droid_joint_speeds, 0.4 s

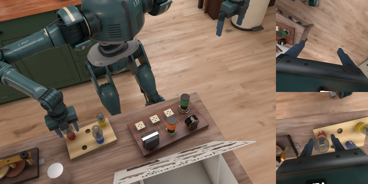R joints 102 96 -113 122 -97 83 -144, 310 -427 71, -1 -1 -100, 16 99 -1, 57. L joints 119 64 -95 103 -72 107 -139, 412 328 294, 0 0 -100, 0 100 0, 110. Torso joints 379. Base. Camera 922 -418 884, -57 31 -76, 55 83 -7

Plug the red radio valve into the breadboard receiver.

[0.00, 0.01, 0.00, 0.00, 0.00, 0.00, -0.01, 0.96, 0.00, 0.00, 0.00, 0.00, 0.00, 0.00, 0.00, 0.00, 0.000, 0.000, 0.000, 0.000]
